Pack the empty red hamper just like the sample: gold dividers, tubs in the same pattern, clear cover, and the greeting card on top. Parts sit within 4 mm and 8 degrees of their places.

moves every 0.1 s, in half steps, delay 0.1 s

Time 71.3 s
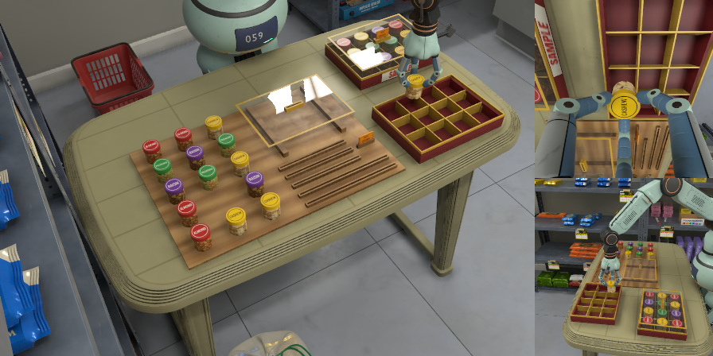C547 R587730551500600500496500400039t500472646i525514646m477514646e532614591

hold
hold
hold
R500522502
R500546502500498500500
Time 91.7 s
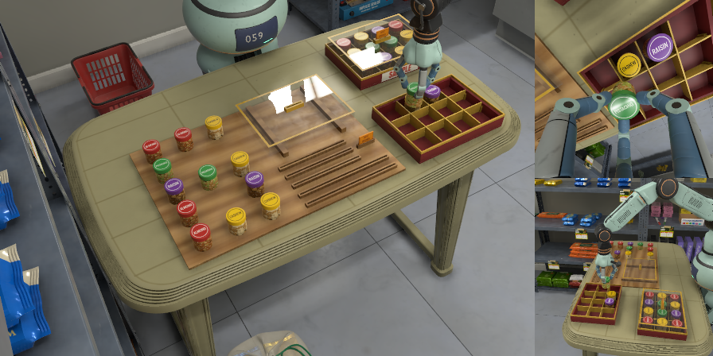C547 R591728541499600500584501446039t500472646i524514646m476514646e534622587

R578500515
R563500513
R545500507
R532500504
R517500502
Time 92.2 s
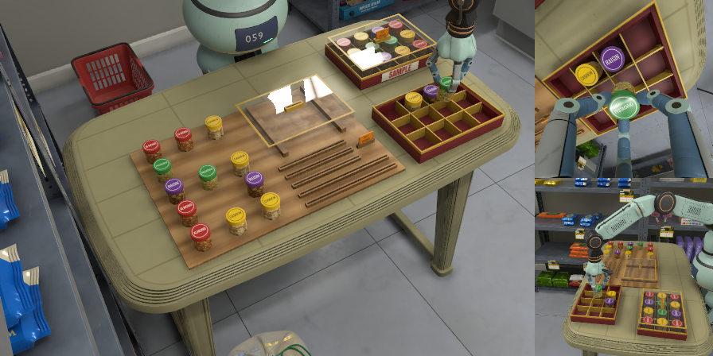C547 R607728544500600500584501446039t500472646i524514646m476514646e541633589

hold
hold
hold
hold
R500516500
R500534500
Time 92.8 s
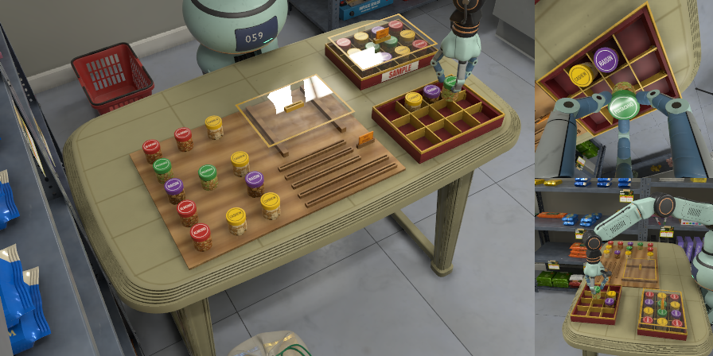C547 R610730544500600500584500446039t500472646i524514646m476514646e543635590

R500550500
R502554500
R500552500
R500542500
R500532500i479486489
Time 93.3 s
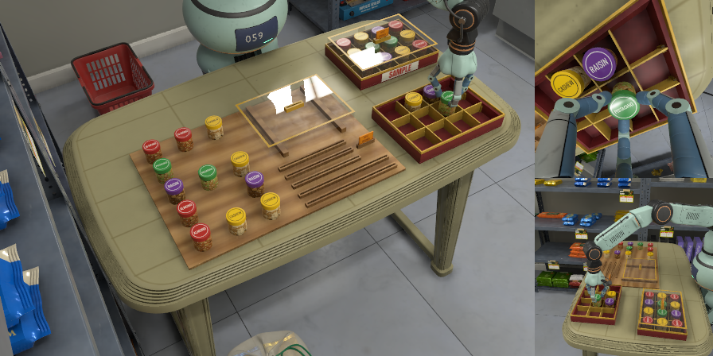C547 R610743544500600500584500446039t500472646i524514646m476514646e544644589

R500524500t500513495i484489492m516490493
R498514500t500505498i494496498m506496498
R498508500t500499500i501501500m499501500
Rt500497500i502502500m497502500
Rt500496500i503502500m497502500
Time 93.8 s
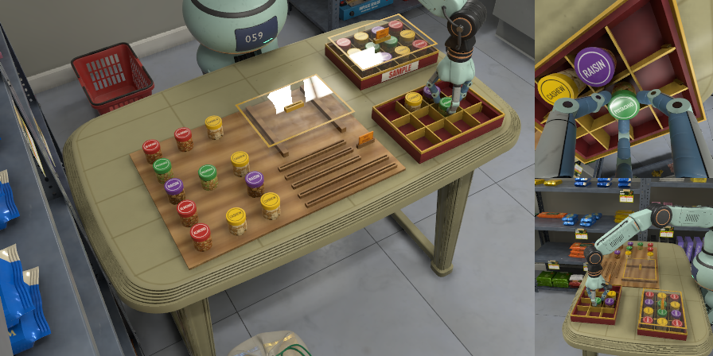C547 R610746544500600500584500446043t500470646i526515646m475515646e545646588

hold
hold
R500476500t500499500i502501500m499501500
R493454496500498500500t500496500i504502500m496502500
R460458481500494500500
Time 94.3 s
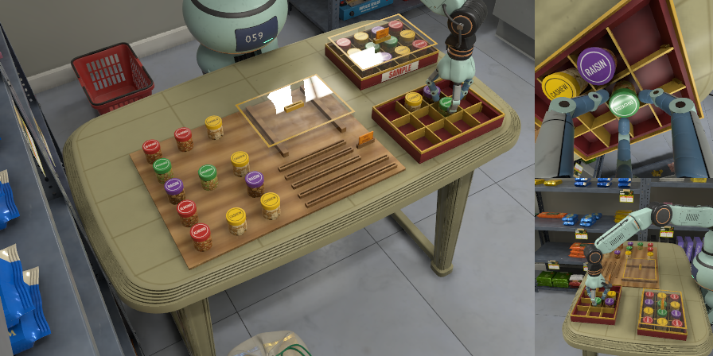C547 R610743544500600500585500447049t500467646i528517646m472516646e545645588

R425476464500492502500
R408490455502490501500
R404496454502488500500
R399498454500488500500
R399498452500488500500
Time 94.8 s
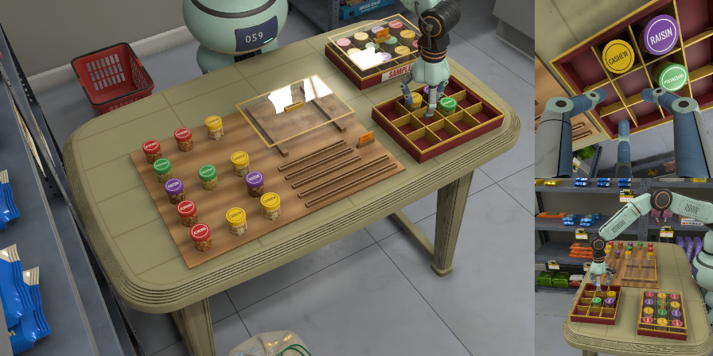C547 R588739534500600501589500455056t500464646i531518646m469518646e534630583

R401500451500488502500
R403500453500490502500
R403500453500490500500
R402500455498488500500
R399500452499488502500
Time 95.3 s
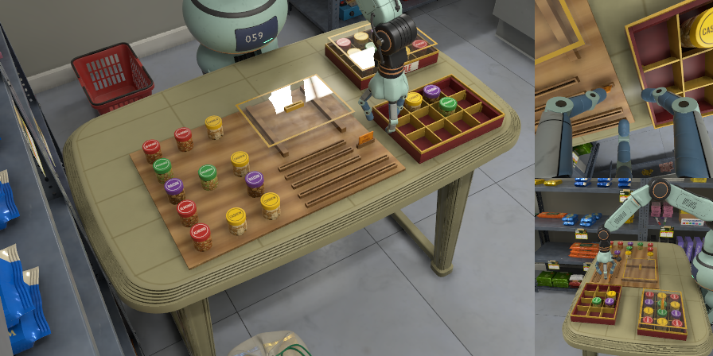C547 R560738521501600501594500465056t500464646i531518646m469518646e521622575

R401500451500488502500
R403500453500488500500
R403500453500488500500
R399500454500490502500
R401500453500490502500
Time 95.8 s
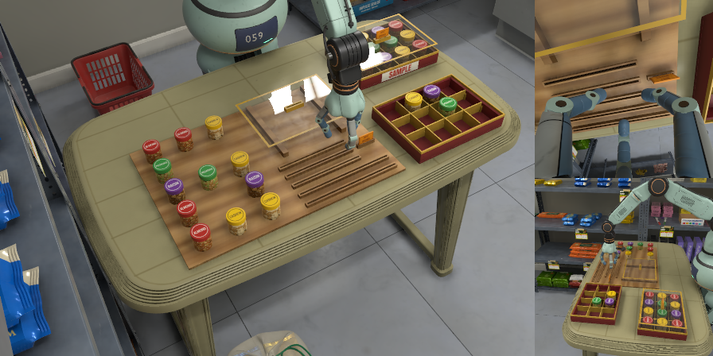C547 R533739507500600501597500476056t500464646i531518646m469518646e507619568

R401500451498488500500
R403500453498488500500
R403498453500488500500
R401500453500488500500
R406502456498490500500
